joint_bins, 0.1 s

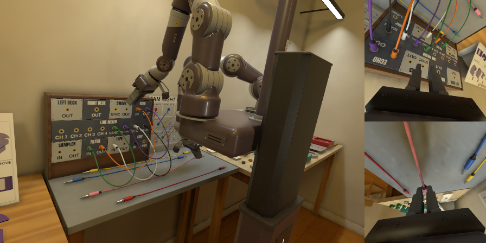R joints -37 61 24 98 123 -38 4, 320 -134 67, 2 -63 -77, 100 2 1, 12. L joints -6 -2 26 135 53 -24 -27, 414 223 334, 59 26 -76, -41 91 -1, 22. Torso joints 832. Base. Camera -372 647 456, 72 -66 -21, -65 -75 12

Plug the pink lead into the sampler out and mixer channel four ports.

137 115 132 139 115 128 132 1 128 128 128 128 128 128 128 61 128 128 128 128
